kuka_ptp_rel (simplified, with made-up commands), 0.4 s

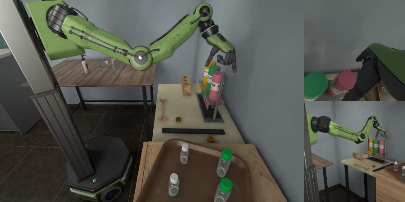R joints 50 39 71 -100 46, 579 -551 1043, 2 2 -100, 31 -95 -2, 71, tips 15 -12 123, 16 105 124, 6 43 75, -10 40 66. Torso joints 702. Base. Camera 14 -936 1292, 41 73 -55, 85 -52 -6

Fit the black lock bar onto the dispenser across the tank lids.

PTP_REL {A1 -2.86, A2 3.53, A3 7.70, A4 -6.34, A5 4.29}
GRIP(46.2)
SET_thumb({thumb_x 0.1, thumb_y 19.2, thumb_z -3.3})
SET_index({index_x 0.2, index_y -15.9, index_z 1.2})
